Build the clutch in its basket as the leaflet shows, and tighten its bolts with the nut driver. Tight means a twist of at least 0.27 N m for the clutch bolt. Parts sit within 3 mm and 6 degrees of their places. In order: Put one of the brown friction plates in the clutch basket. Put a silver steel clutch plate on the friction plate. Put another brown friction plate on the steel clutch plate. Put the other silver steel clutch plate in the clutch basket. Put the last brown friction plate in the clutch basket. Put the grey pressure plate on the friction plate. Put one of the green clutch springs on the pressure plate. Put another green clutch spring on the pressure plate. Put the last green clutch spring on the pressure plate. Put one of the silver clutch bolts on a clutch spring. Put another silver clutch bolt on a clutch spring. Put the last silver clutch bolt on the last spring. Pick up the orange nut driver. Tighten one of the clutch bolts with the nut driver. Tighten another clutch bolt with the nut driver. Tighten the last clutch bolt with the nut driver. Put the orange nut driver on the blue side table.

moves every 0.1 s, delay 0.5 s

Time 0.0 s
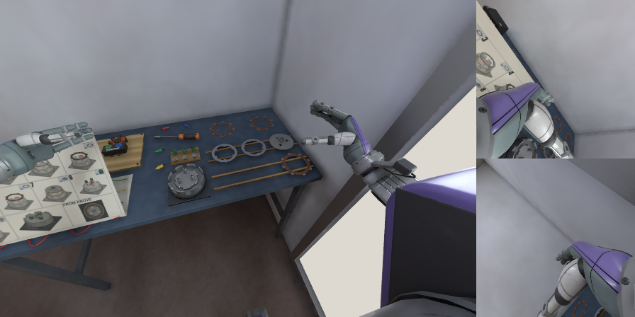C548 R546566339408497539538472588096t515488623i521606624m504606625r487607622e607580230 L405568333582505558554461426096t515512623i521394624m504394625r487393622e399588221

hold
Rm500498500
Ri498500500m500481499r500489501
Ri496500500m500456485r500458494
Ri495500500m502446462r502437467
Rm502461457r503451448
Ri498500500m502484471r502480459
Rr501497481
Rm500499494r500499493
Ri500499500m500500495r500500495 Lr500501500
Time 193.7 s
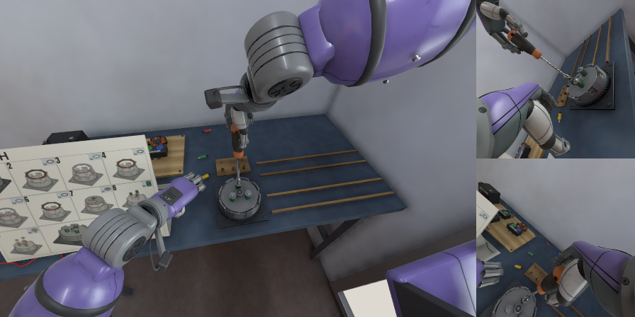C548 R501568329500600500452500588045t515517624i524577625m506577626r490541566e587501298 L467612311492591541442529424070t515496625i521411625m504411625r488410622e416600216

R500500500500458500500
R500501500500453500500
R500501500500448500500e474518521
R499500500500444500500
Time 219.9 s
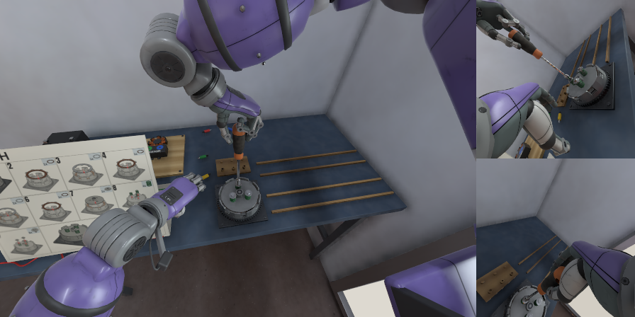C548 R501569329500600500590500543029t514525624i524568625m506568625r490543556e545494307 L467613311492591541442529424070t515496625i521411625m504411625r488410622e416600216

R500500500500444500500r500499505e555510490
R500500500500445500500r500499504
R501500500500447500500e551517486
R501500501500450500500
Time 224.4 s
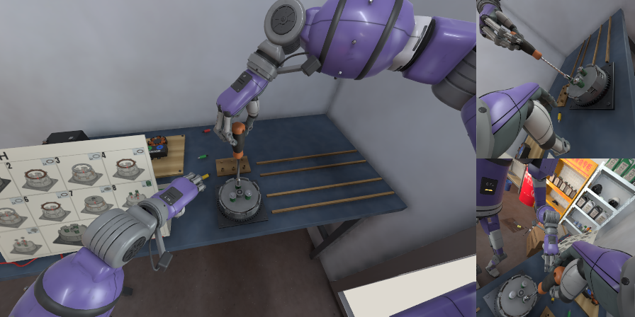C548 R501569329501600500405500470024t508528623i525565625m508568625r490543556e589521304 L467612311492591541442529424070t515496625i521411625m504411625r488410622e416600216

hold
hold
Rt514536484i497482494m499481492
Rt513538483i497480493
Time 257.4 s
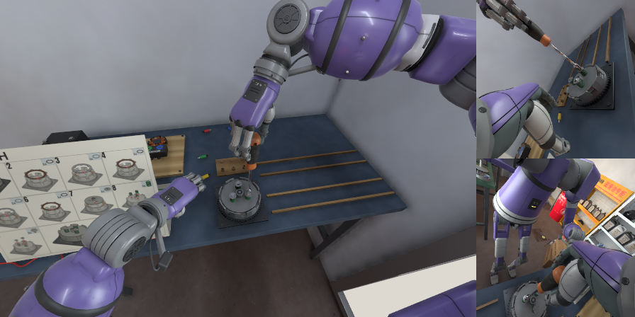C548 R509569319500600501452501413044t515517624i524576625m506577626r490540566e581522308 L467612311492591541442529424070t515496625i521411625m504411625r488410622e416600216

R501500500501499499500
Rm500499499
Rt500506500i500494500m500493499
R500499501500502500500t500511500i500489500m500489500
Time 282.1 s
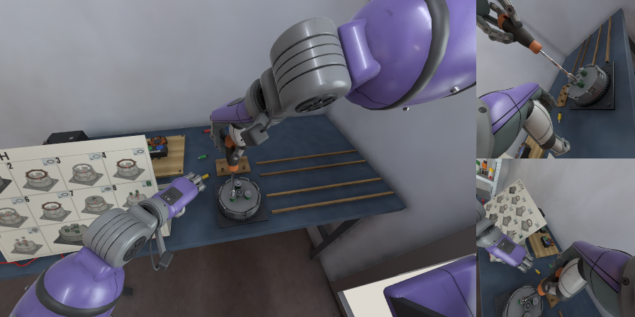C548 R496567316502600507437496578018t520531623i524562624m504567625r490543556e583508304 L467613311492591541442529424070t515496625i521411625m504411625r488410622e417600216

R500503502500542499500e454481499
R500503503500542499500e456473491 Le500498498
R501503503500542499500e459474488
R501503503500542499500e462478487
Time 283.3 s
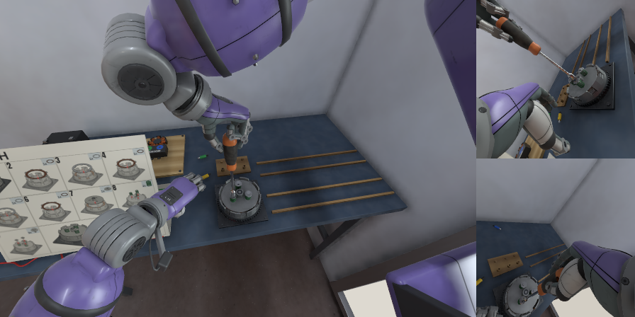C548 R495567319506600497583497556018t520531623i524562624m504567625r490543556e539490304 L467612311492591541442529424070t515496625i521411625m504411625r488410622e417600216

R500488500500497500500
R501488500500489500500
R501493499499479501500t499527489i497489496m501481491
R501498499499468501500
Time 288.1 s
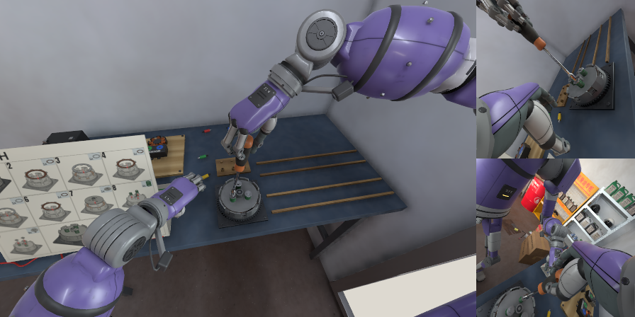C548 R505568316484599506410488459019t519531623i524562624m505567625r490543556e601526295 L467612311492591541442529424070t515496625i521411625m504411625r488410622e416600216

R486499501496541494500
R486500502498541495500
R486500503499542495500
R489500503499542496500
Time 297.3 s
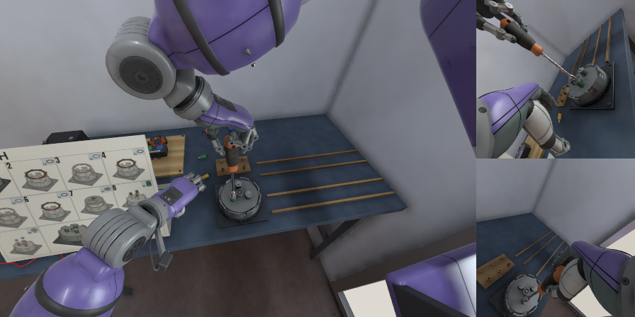C548 R497568318500600500594500533025t515527624i524566625m506568625r490543556e540491304 L467612311492591541442529424070t515496625i521411625m504411625r488410622e417600216

R500500499500494500500t500499500i500501500m500501500
R500501500499489500500i500501500e504496498
R500501500499473500500t499499500i500502500m500502500
R500500500500456500500t499498500i500502500m500502500
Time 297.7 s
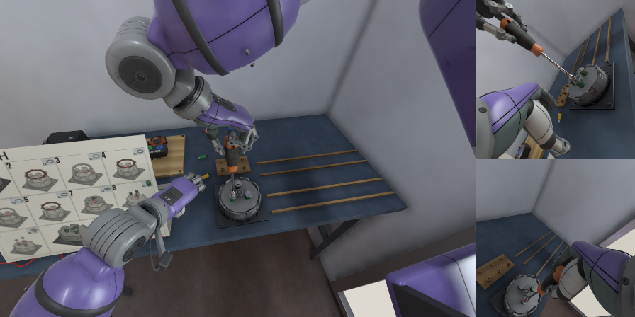C548 R497568318500600500594500534025t515527624i524567625m506568625r490543556e540491304 L467612311492591541442529424070t515496625i521411625m504411625r488410622e417600216

R500499500500445501500t499495500i500504500m500504500e535494497
R501500500500443501500t500493500i500507500m500507500r500498505
R501500500500444500500m500505500r500499505
R500500500500445500500r500500506e553508495
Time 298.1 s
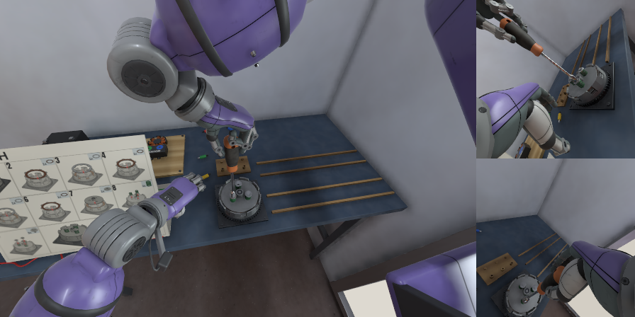C548 R497568317500600499586500551029t516525625i524568626m506570625r490543556e542489304 L467612311492591541442529424070t515496625i521411625m504411625r488410622e417600216

R500500500500444500500r500499505
R500500500500445501500r500499504
R501500500500447501500r500499503e554523488
R501500501500448501500
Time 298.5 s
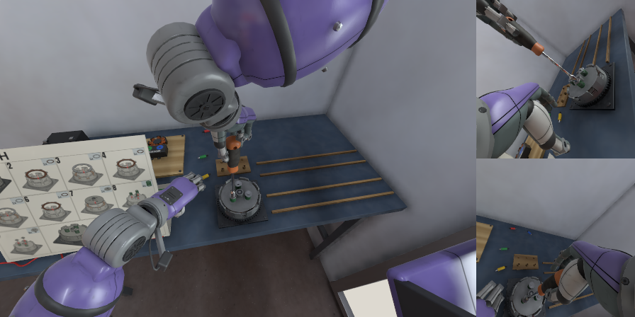C548 R497569318500600499525501597042t515519625i524575626m506576625r490541560e558489303 L467612311492591541442529424070t515496625i521411625m504411625r488410622e417600216

R500500501500454500500
R500500501500458500500
R500500502500459501500
R500499502500460501500e511530506
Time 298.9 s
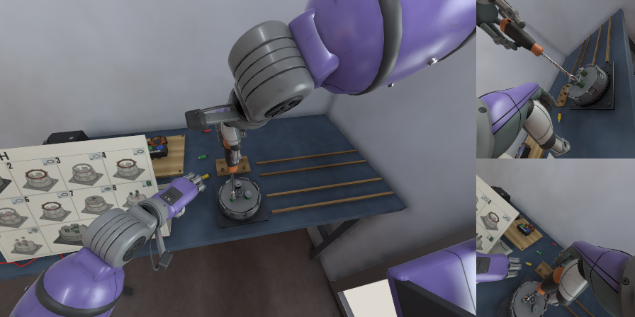C548 R497569317501600500449501586044t515518625i524576626m506576625r490541565e581496299 L467612311492591541442529424070t515496625i521411625m504411625r488410622e417600216

R500500501500460500500e503542513
R500501500500457499500e496545517
R500501501500451500500
R500501500499445500500
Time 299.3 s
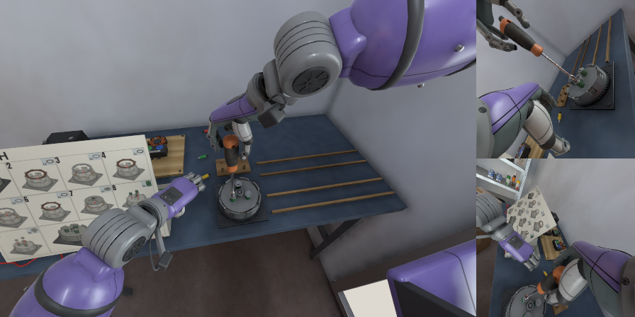C548 R497569317500600500408500539044t515517625i524576626m506576625r490540566e591503297 L467612311492591541442529424070t515496625i521411625m504411625r488410622e417600216

R499500500500443500500
R499500499500443500500e456508522
R499500500500443500500
R500500500500443500500e450498516
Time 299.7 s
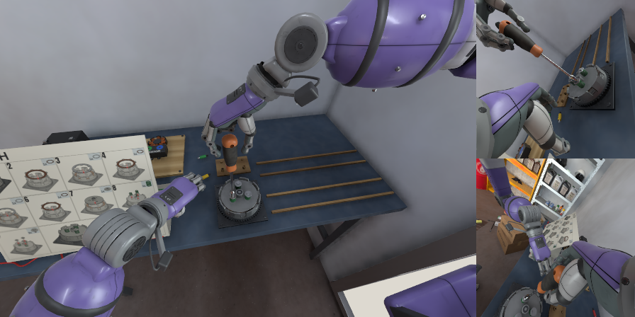C548 R497569318501600500402501479044t515517625i524576626m506576625r490540566e590519303 L467612311492591541442529424070t515496625i521411625m504411625r488410622e417600216

R500500500501443499500e450494512
R500500500502453499500
R500501500501473499500
R500500500
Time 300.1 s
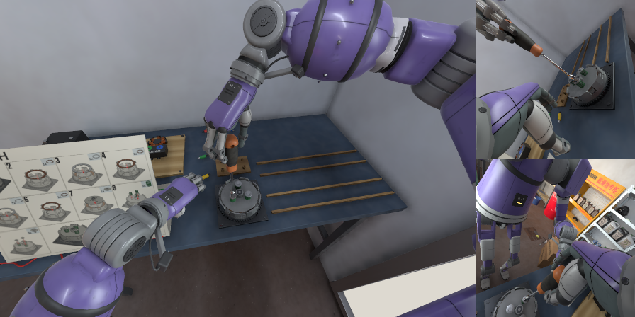C548 R497568317499600499446499416044t515517625i524576626m506576625r490540566e574524311 L467612311492591541442529424070t515496625i521411625m504411625r488410622e417600216

hold
hold
hold
hold
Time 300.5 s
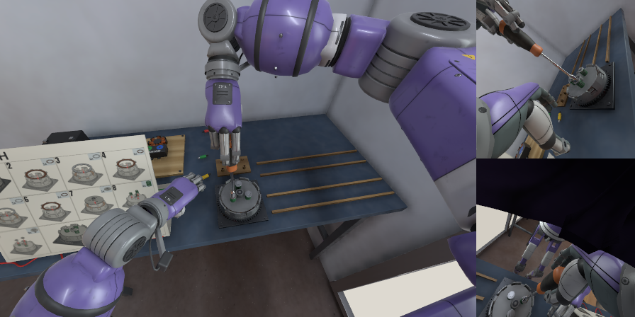C548 R497568317499600499507499400044t515517625i524576626m506576625r490540566e558523315 L467612311492591541442529424070t515496625i521411625m504411625r488410622e417600216

hold
hold
R500499500500501500500t500503500i500497500m500497500
R500499500500502500500t500508500i500494500m500492500
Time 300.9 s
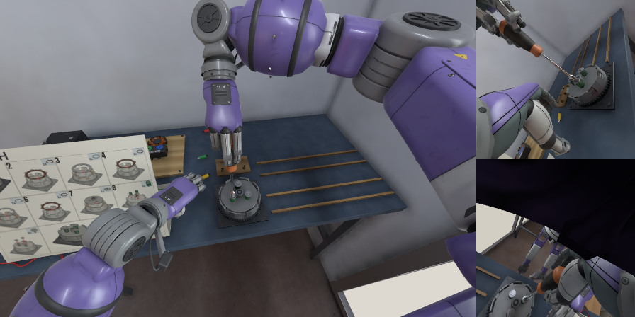C548 R497568317500600500508500400044t515517625i524576626m506576625r490540566e558523315 L467612311492591541442529424070t515496625i521411625m504411625r488410622e417600216

R500499500500503500500t500505500i500494500m500490500
R501500500500505500500t500505500i500494500m500495500
R501500500500509500500t500504500i500494500m500496500e507497499
R500500500500515500500t500505500
R500500500500532500500t500507498i499497499m500496498
R500500500500548500500t501516495i499493497m500491496r500500497e541498490
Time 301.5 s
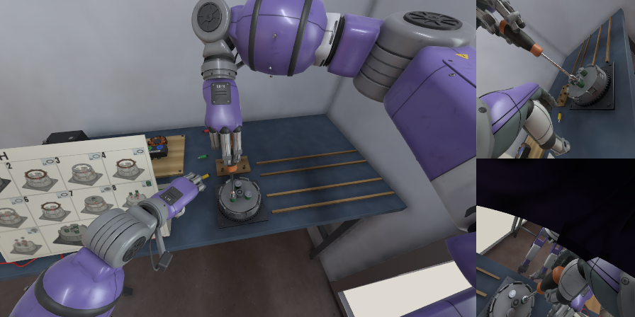C548 R497568317500600500506500400034t515522625i524572626m506571626r490540566e558523315 L467612311492591541442529424070t515496625i521411625m504411625r488410622e417600216

R501500501500558500500t502520494i498491497m500489496
R501499500500558500500t502520494m500489496r500500497e549494481
R501499500500558501500t502522493i498490497m500488495r500500497
R500499500500557501500t502523492i499490497m500488495e541486476
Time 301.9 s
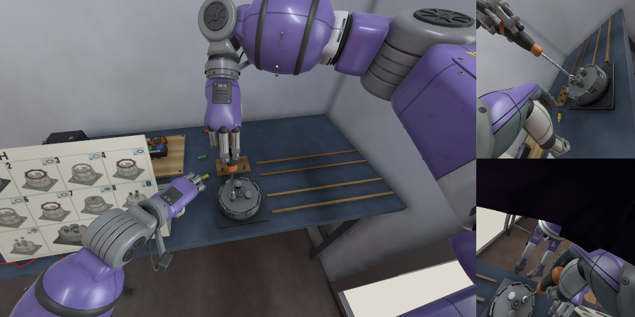C548 R497568317500600500489500401027t515525625i524566626m506567626r490540566e564522314 L467612311492591541442529424070t515496625i521411625m504411625r488410622e417600216

R500499500500555501500t502522493r500501497
R500499499500549501500t502521493i499491497r500501497e522475480
R500499500500545501500t502519494m499489496
R500499500500543500500t502518495i499493498m499490497r500501497
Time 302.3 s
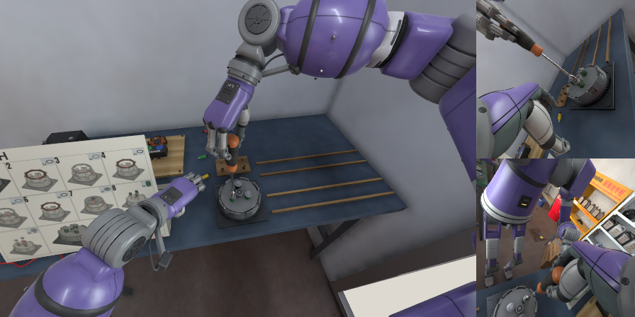C548 R497568317501600500422501438024t515527624i523565625m506567625r490540562e583520307 L467612311492591541442529424070t515496625i521411625m504411625r488410622e417600216

R500499499500542500500t502517495
R499500499500544500500e490491504
R499499500500549500500t502516495i499494498m500491496r500501499
R499499501500552500500t501515496m500492497
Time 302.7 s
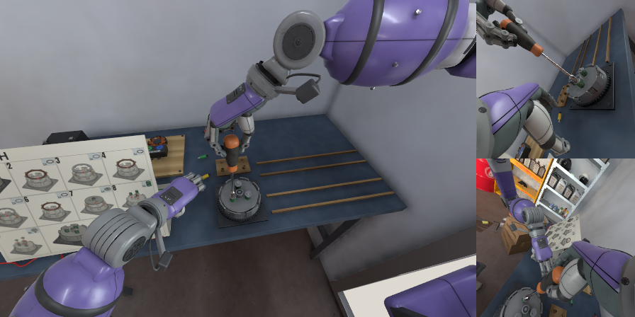C548 R497568317500600500400500508023t515527624i524564625m506566625r490541558e593511299 L467612311492591541442529424070t515496625i521411625m504411625r488410622e417600216

R499499501501556500500
R499499500501557500500t501518495i498493498m500490496e445479517
R499499500500560500500
R500499501500560499500t502520494i499491498m500488496e439483510
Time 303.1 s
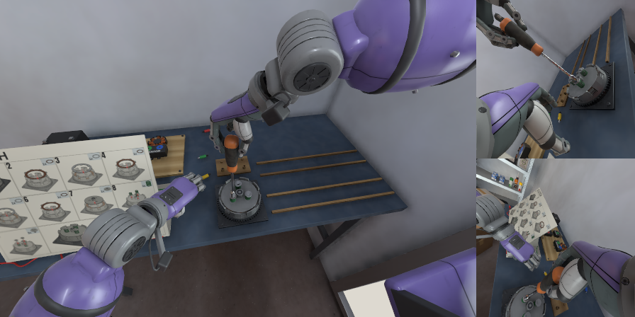C548 R497568317500600499423501563024t515527624i524565625m506566625r490542556e589507300 L467612311492591541442529424070t515496625i521411625m504411625r488410622e417600216

R500499500500560499500
R500499499500559499500e445485498
R500500499499559499500t502518495i498492498m500489496e450478490
R500500500500553499500t501516495i498493498m500490496e459480488
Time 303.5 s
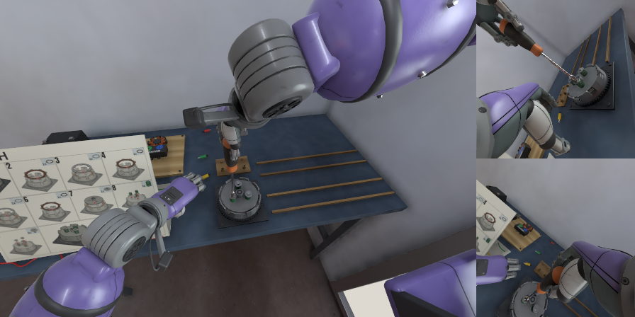C548 R497568317499600500490500600024t515527624i524565625m506566625r490543555e569499306 L467612311492591541442529424070t515496625i521411625m504411625r488410622e417600216

R499500500500539500500t501515496i499494498m500491496
R500501500500522500500t501514497m500491497
R501501500499509500500
Rt501515496
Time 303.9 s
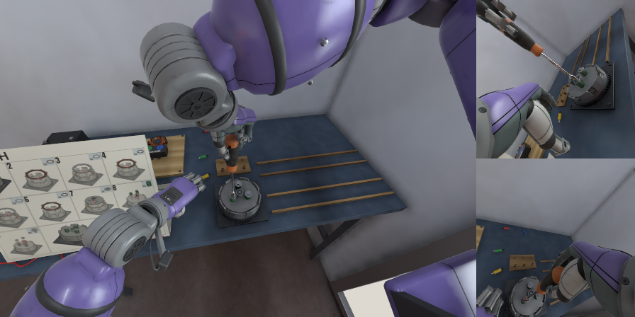C548 R497568317500600500567500574023t515527624i524564625m506566625r490543555e547493306 L467612311492591541442529424070t515496625i521411625m504411625r488410622e417600216

R500501500500500500500
hold
Rt501509498i499497499m500495498
R500500500500499500500t500501500i500499500m500499500
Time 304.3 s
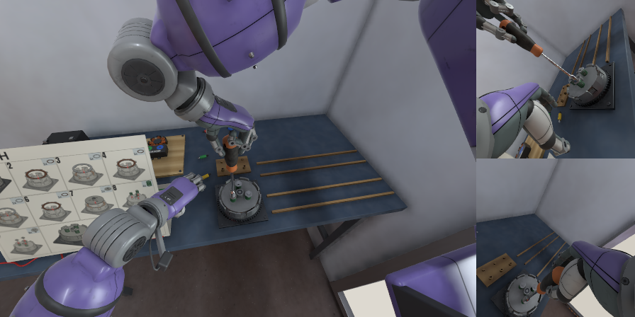C548 R497569318500600500594500534024t515526624i524564625m506566625r490543555e540492305 L467612311492591541442529424070t515496625i521411625m504411625r488410622e417600216

R500500500500497500500t500499500i500501500m500501500
R500501500500493500500t500499500i500501500m500501500
R500501500500484500500t500498500i500502500m500502500
R500500500500467500500t500498500i500503500m500503500e515493497
R500500500500452500500t500493500i500508500m500508500r500499503
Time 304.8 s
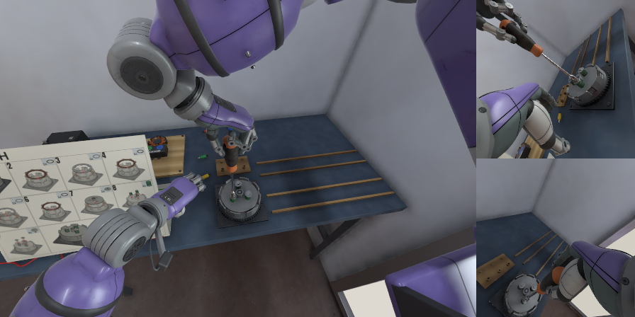C548 R497569318500600500594500534025t515525624i524564625m506566625r490543555e540492305 L467612311492591541442529424070t515496625i521411625m504411625r488410622e417600216

R500499499500446500500t500494500i500509500m500508500r500498506
R500500500500445500500m500505500r500498507e543499497
R500500500500445501500r500499506
R500500500500445500500r500499504e556509494
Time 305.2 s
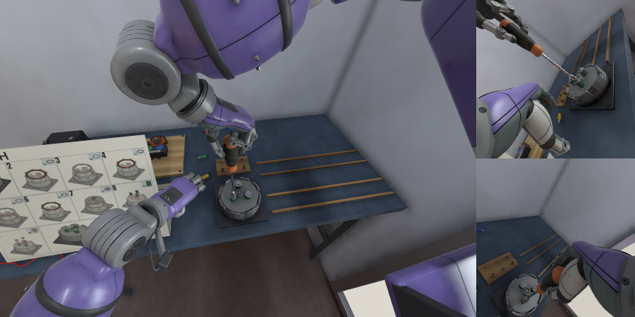C548 R497569318500600500583500556030t515523624i524567625m506569626r490543555e543491305 L467612311492591541442529424070t515496625i521411625m504411625r488410622e417600216

R501499500500445500500r500499503
R501500500500445500500e558519488
R501501500499447501500
R500500501500449501500
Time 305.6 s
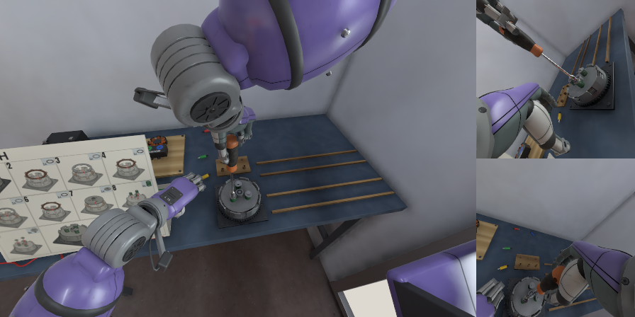C548 R497569317500600500518500598044t515517624i524576625m506576626r490541563e560490303 L467612311493591541442529424070t515496625i521411625m504411625r488410622e417600216

R500500501500455501500
R500500501499458500500
R500500501500460500500e510519501
R499500501500460501500e507533508 Le500500499
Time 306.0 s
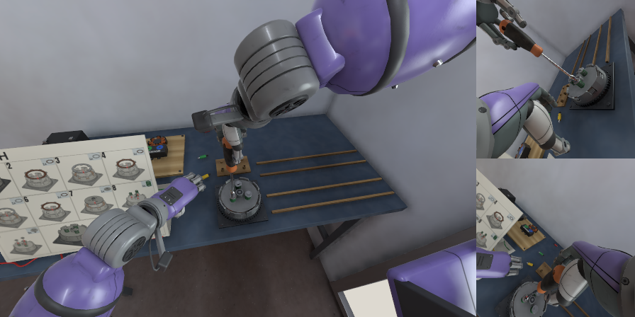C548 R497569317501600500444501583044t515517624i524576625m506576626r490540566e583497299 L467612311492591541442529424070t515496625i521411625m504411625r488410622e417600216

R500500501500459501500e502542513
R501501501500455500500e492541517
R501501501500449500500
R500501500500445500500
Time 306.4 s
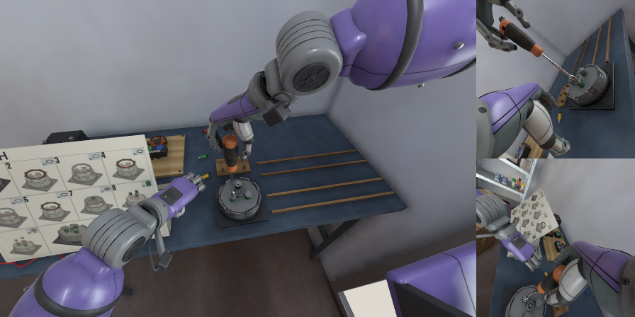C548 R497568317501600500406501535044t515517624i524576625m506576626r490540566e592505297 L467612311492591541442529424070t515496625i521411625m504411625r488410622e417600216

R499499499500444500500
R499500499500444500500e455506521
R499500500501444500500
R499500500501443499500e449496515
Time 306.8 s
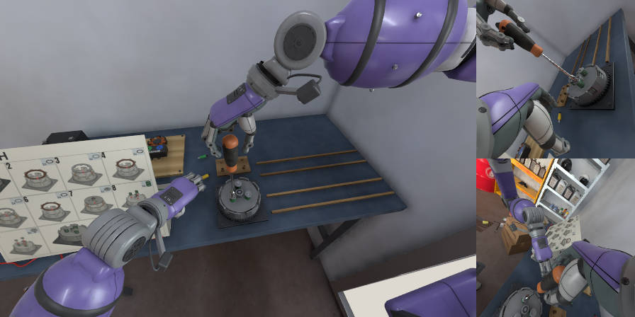C548 R497569317500600500404500473044t515517624i524576625m506576626r490540566e589520304 L467612311492591541442529424070t515496625i521411625m504411625r488410622e417600216

R500501500501443499500e448494512
R500500500501457499500
R500500500501480499500
hold
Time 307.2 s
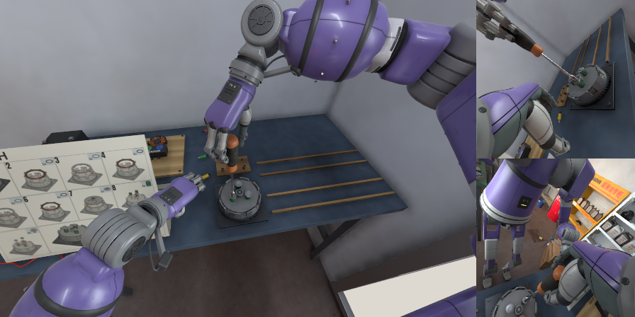C548 R497568317499600500451499413044t515517624i524576625m506576626r490540566e572524312 L467612311492591541442529424070t515496625i521411625m504411625r488410622e417600216

hold
Rt500501500i499500500m500499500
Rt500506500i499494500m500493500
R500499501500502499500t500511500i500489500m500489500
